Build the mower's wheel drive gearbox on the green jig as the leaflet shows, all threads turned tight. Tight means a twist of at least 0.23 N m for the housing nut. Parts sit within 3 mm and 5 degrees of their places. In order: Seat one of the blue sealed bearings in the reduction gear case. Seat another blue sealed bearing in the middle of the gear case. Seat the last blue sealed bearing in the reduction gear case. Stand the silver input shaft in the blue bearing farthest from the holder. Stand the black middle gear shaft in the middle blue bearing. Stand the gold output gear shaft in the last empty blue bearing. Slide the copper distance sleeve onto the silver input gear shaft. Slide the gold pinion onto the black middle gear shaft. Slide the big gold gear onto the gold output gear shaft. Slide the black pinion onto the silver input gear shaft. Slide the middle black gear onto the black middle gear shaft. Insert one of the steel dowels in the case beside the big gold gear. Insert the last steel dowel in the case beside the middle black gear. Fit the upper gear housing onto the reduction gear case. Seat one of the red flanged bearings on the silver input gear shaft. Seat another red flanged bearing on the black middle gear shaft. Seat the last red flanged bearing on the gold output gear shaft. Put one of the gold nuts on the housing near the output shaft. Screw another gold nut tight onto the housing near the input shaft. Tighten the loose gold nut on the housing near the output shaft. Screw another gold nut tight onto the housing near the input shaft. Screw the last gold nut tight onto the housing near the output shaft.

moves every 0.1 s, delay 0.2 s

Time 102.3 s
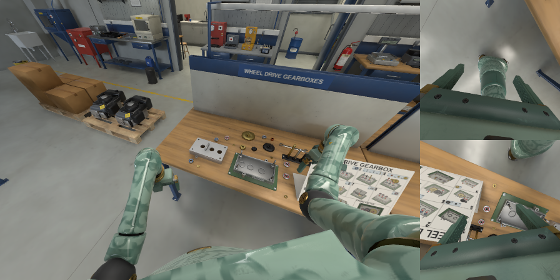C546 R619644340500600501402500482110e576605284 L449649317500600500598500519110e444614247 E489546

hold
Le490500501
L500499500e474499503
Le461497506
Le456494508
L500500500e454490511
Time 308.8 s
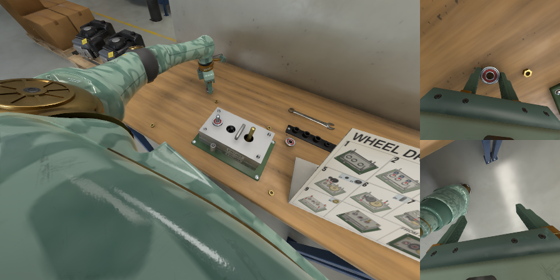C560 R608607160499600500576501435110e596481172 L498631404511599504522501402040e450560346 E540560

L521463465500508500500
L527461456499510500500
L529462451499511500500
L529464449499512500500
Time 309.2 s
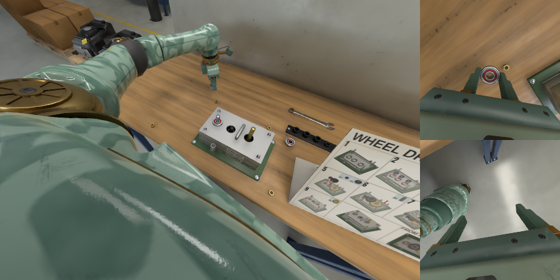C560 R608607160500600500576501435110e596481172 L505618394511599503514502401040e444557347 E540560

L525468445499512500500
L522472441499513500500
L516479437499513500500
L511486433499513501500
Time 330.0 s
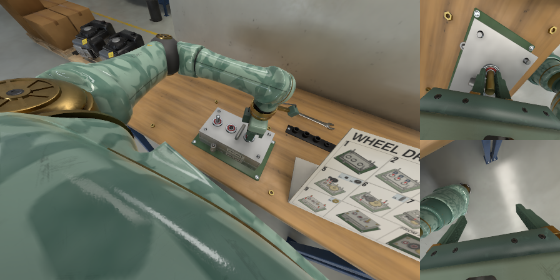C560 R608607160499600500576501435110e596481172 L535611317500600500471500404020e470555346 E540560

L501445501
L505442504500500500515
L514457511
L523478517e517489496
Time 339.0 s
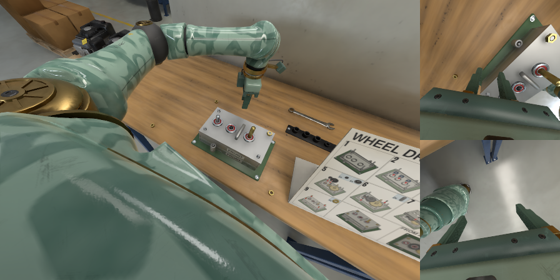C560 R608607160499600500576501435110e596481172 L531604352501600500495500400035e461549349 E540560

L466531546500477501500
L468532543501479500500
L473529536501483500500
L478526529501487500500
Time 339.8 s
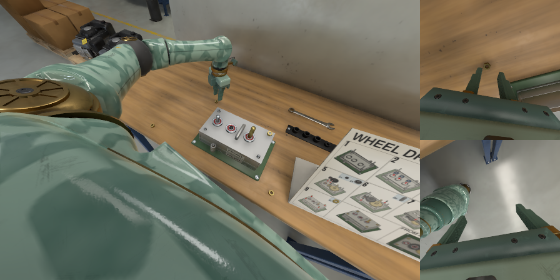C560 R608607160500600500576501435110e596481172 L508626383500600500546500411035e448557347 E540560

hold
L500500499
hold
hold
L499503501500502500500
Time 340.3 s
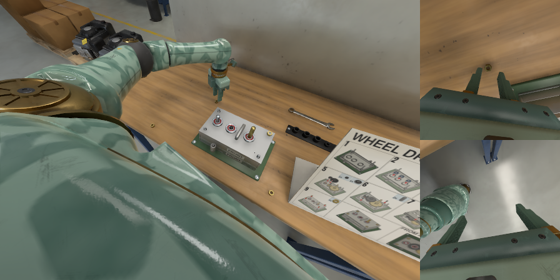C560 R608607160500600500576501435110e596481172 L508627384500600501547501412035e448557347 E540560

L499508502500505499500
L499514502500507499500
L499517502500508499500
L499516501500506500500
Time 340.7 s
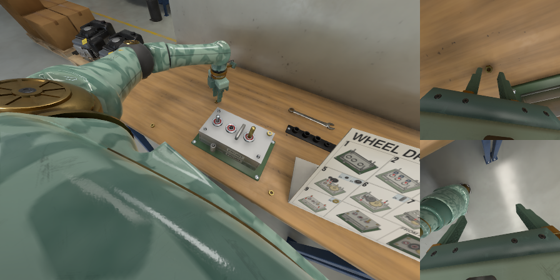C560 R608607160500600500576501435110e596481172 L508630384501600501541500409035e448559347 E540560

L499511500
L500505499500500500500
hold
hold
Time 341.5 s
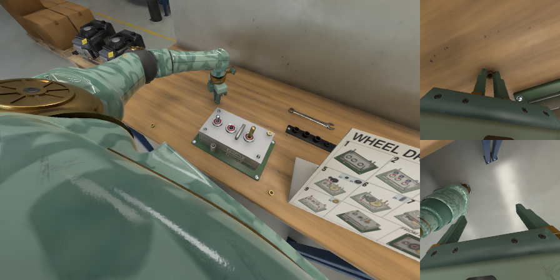C560 R608607160500600500576501435110e596481172 L507635385501600500537500407016e450562346 E540560

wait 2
L499492500
L498483498500499500500
L492470490500495500500
L484462479500490500500
L474463464500486500500
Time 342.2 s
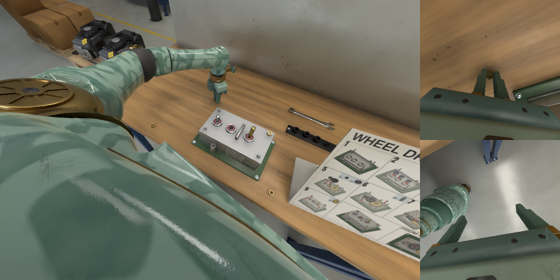C560 R608607160499600500576501435110e596481172 L507632384501600500537500407016e448560346 E540560

L467469451499482500500
L467474441498480500500
L474476436498479501500
L487478432498479501500
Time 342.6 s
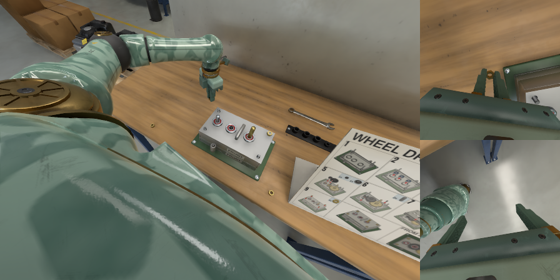C560 R608607160499600500576501435110e596481172 L498618371501600502554501416016e431552345 E540560

L498478431499479501500
L505482436499483500500
L507486446499487500500
L506495462499491500500
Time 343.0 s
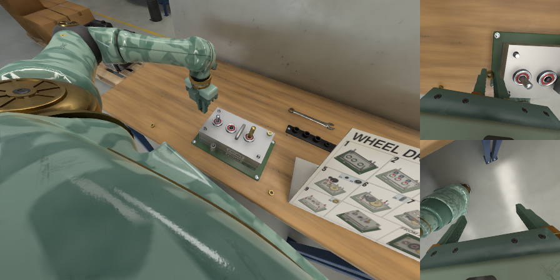C560 R608607160500600500576501435110e596481172 L492608340501600501579500438016e421546343 E540560

L504502477499495500500
L502504490499498500500
hold
hold
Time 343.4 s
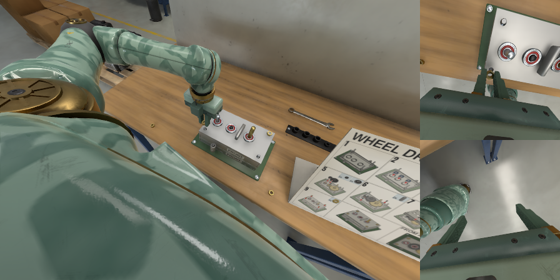C560 R608607160499600500576501435110e596481172 L494606327500600500585500447016e424546344 E540560

hold
L501502500
L501505501
L501507500
L500507500
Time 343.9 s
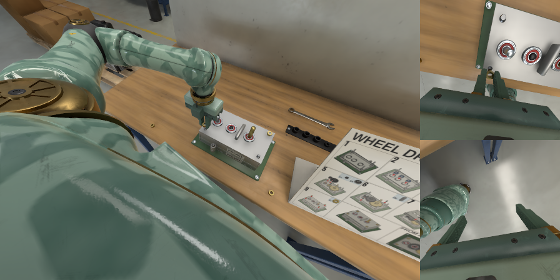C560 R608607160500600500576501435110e596481172 L494607326500600500585500447016e425547344 E540560

L500507500500499500500
L500507500
L500505499
hold
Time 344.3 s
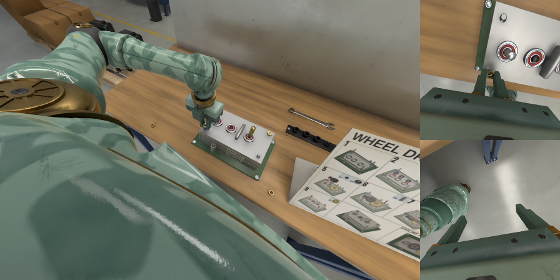C560 R608607160500600500576501435110e596481172 L495610326500600500585500448016e425548344 E540560

hold
hold
L500501499
L500503500
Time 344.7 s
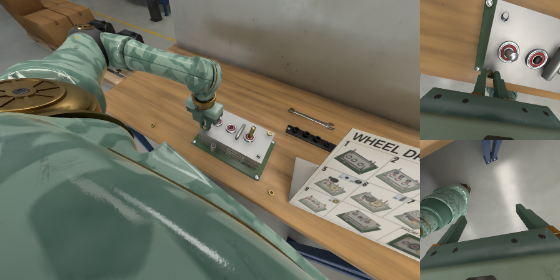C560 R608607160500600500576501435110e596481172 L494611326500600500585500448016e425549344 E540560

hold
hold
L501500499500523500500
L501500499500546500500
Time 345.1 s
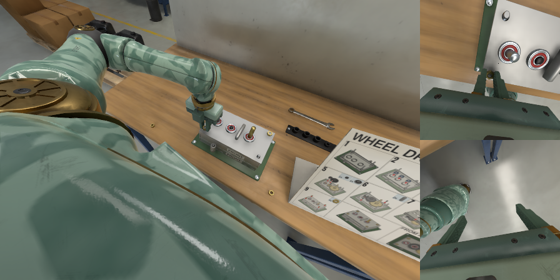C560 R608607160500600500576501435110e596481172 L494612326500600500585500448016e425549344 E540560

L501500500500556500500
L501500500500557500500
L501500500500557500500
L501500500500557500500
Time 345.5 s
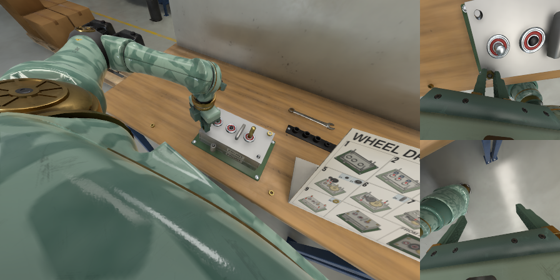C560 R608607160500600500576501435110e596481172 L494612326500600500549500413016e425550344 E540560

L501500500500557500500
L501500500500557500500
L501500501500557500500
L501500501500557499500
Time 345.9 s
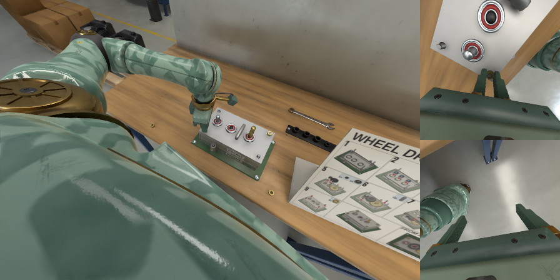C560 R608607160500600500576501435110e596481172 L494612326500600500470500405016e425552344 E540560

L501500501500557499500
L501500501500557500500
L501500501500557499500
L502500501500557499500
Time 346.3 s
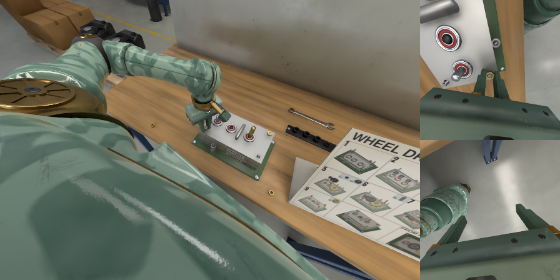C560 R608607160500600500576501435110e596481172 L494612326500600499410500456016e425553343 E540560

L502500502501557499500
L502500502501557499500
L502500501501557499500
L502500501500557499500
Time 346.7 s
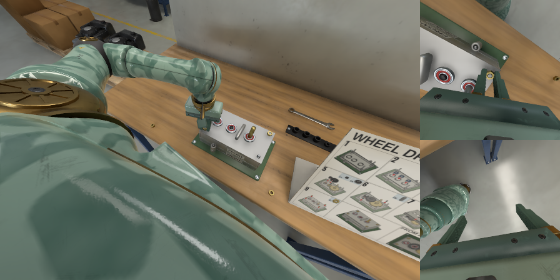C560 R608607160500600500576501435110e596481172 L494612326500600499407500536016e425555343 E540560

L503500501500557499500
L503500501500557499500
L503500501500557499500
L503500501500557499500
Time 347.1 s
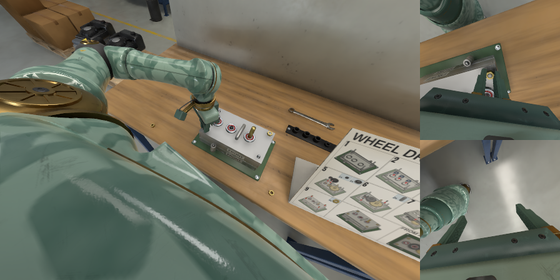C560 R608606160500600500576501435110e596481172 L494612326499600499462500592016e425556342 E540560

L503500500500557498500
L503500500500553498500e499501499
L503500500500535499500
hold
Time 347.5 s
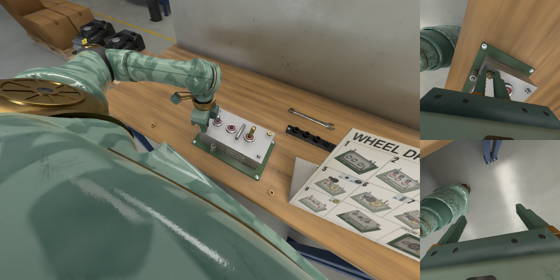C560 R608606160500600500576501435110e596481172 L494612326499600500541501591016e424558342 E540560

hold
hold
L503500500500500499511
hold
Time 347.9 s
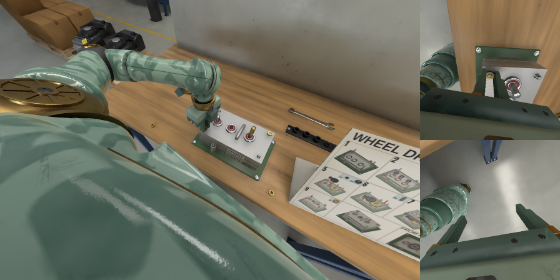C560 R608606160500600500576501435110e596481172 L494612326499600500567501575016e424558342 E540560

hold
hold
L499500499500487500500
L499500500500464500500
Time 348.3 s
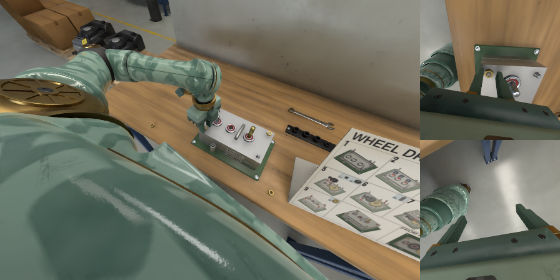C560 R608607160499600500576501435110e596481172 L494612326500600500567500575027e424558342 E540560

L500500500500447500500
L500499500500440500500
L500499500500439500500
L499500500500439500500
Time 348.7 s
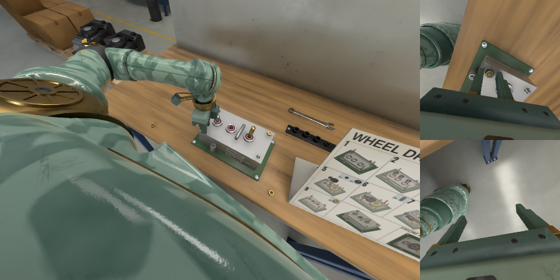C560 R608607160500600500576501435110e596481172 L494612326500600500519500598027e424557342 E540560

L499500500500440500500
L500499500500440500500
L500499500499440500500
L500500500500439500500
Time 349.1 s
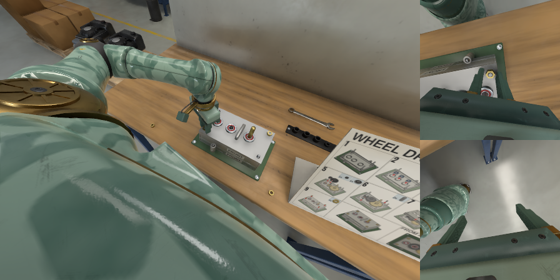C560 R608607160500600500576501435110e596481172 L494612326500600500437500577027e424555342 E540560

L500500500500439500500
L500500499500440500500
L499500499500440500500
L499500500500439500500
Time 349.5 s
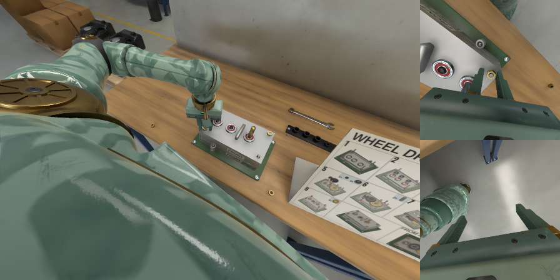C560 R608607160500600500576501435110e596481172 L495612326501600500400501501027e425553343 E540560

L500499500499439500500
L500499500499439500500
L500499500500439500500
L500500500500440501500
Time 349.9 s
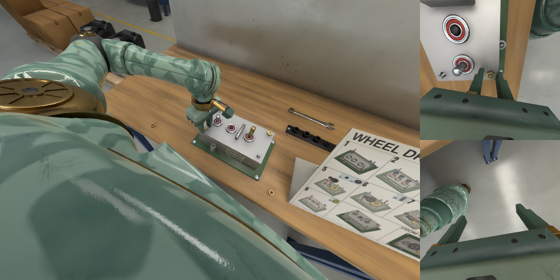C560 R608607160500600500576501435110e596481172 L494612326501600499435500424027e425552343 E540560

L500500500500440500500
L500500500500439500500
L499500499499439500500
L500499499499439500500
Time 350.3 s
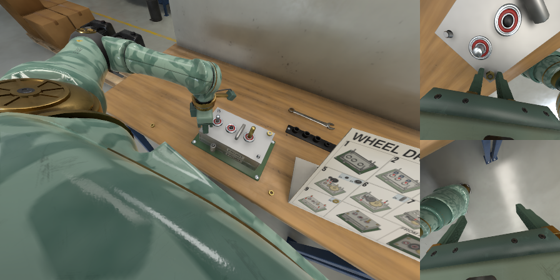C560 R608607160499600500576501435110e596481172 L494612326500600500516500401027e425551344 E540560

L500499500500439500500
L500500500500440500500
L500500500500453500500
L500500500500475500500
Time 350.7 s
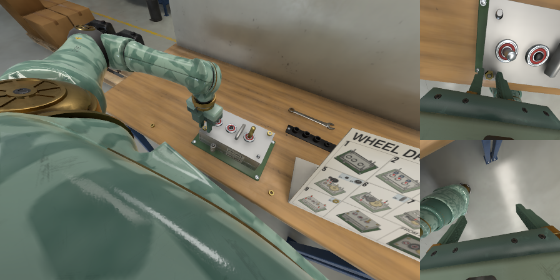C560 R608607160500600500576501435110e596481172 L494612326500600500586500449027e425549344 E540560

hold
hold
hold
L499499500500500500473
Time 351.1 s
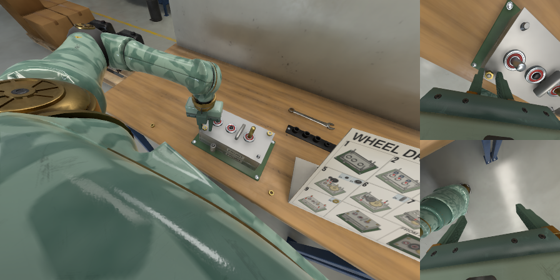C560 R608607160500600500576501435110e596481172 L495612326500600500598500480027e426549344 E540560

hold
hold
hold
L501499499500513500500
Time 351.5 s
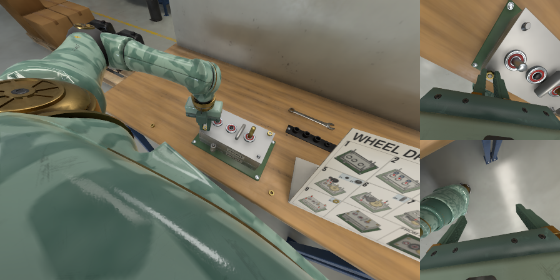C560 R608606160500600500576501435110e596481172 L494612326500600500598500480016e425548344 E540560

L501499499500536500500
L501500499500554500500
L501500499500561500500
L501500500500562500500
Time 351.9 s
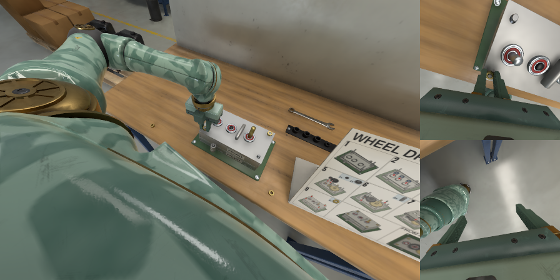C560 R608606160500600500576501435110e596481172 L494612326500600500586500450016e425549344 E540560

L501500500500561500500
L501500500500561499500
L501500500500561499500
L501500500500561500500
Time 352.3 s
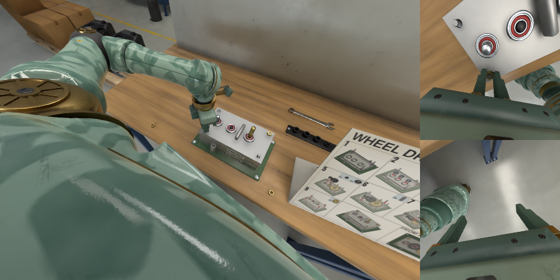C560 R608607160500600500576501435110e596481172 L494613326500600500517500401016e425550344 E540560

L501500501500561500500
L501500501500561500500
L501500501500561499500
L501500501500561499500
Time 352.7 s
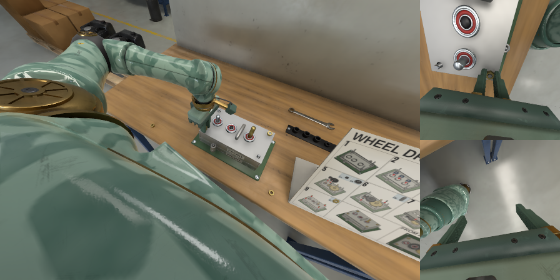C560 R608607160500600500576501435110e596481172 L494613326500600499435499424016e425552344 E540560

L501500501500561499500
L501500501500561499500
L502500502500561499500
L502500502501561499500
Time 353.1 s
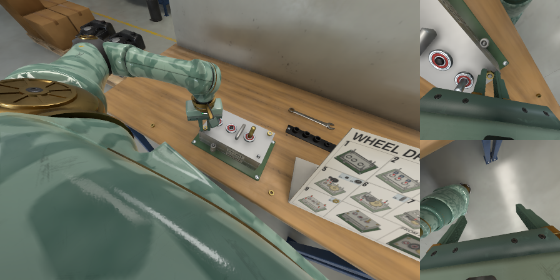C560 R608607160500600500576501435110e596481172 L494613326500600499400500500016e425554343 E540560

L502500501501561499500
L502500501500561499500
L503500501500562499500
L503500501500561499500
